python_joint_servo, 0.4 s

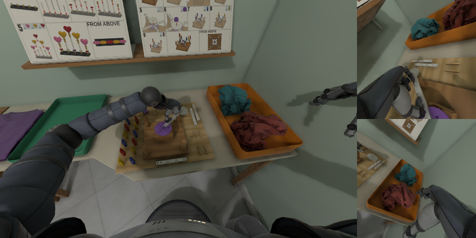R joints -26 76 70 125 88 -98 22, 361 -440 318, 0 0 -100, 100 0 0, 96, tips 15 -12 123, 21 106 124, 4 106 125, -13 107 122, -28 104 102. L joints 63 30 -67 104 50 -71 32, 549 25 105, 1 0 -100, -80 60 -1, 30, tips 15 -16 107, 16 -78 107, 7 -44 65, -10 -42 57, -22 -41 52. Torso joints 642. Base. Head 0 49. Camera 128 0 570, 66 0 -75, 0 -100 0
right.servo_j([-0.458, 1.324, 1.214, 2.179, 1.536, -1.714, 0.380])
right.gripper.move(0.096)
right.move_thumb(0.015, -0.012, 0.123)
right.move_index(0.021, 0.106, 0.124)
right.move_middle(0.004, 0.106, 0.125)
right.move_ring(-0.013, 0.107, 0.122)
right.move_little(-0.028, 0.104, 0.102)
left.servo_j([1.101, 0.518, -1.175, 1.815, 0.870, -1.234, 0.550])
left.gripper.move(0.030)
left.move_thumb(0.015, -0.016, 0.107)
left.move_index(0.016, -0.078, 0.107)
left.move_middle(0.007, -0.044, 0.065)
left.move_ring(-0.010, -0.042, 0.057)
left.move_little(-0.022, -0.041, 0.052)
torso.move(0.642)
base.move(0.000, 0.000, 0.000)
head.move(0.000, 0.853)

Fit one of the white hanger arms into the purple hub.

right.servo_j([-0.457, 1.323, 1.215, 2.181, 1.537, -1.715, 0.380])
left.servo_j([1.127, 0.536, -1.154, 1.865, 0.925, -1.265, 0.523])
left.move_thumb(0.016, -0.016, 0.107)
left.move_middle(0.007, -0.044, 0.070)
left.move_ring(-0.010, -0.042, 0.060)
left.move_little(-0.022, -0.041, 0.054)
